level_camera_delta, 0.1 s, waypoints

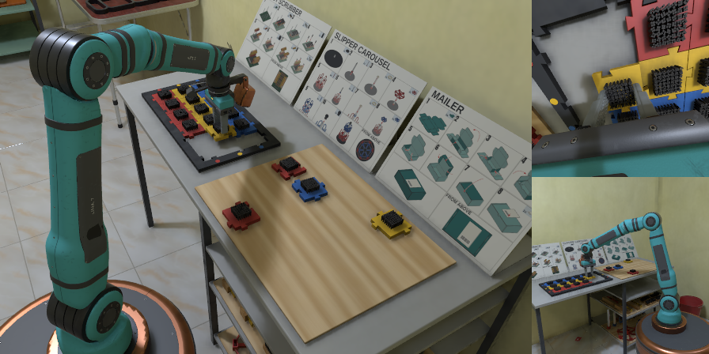R -128 850 1289, 0 100 0, -50 0 87, 41. Camera 893, 1 63 77, 100 -2 0

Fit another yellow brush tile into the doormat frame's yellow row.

R500510500499500499490
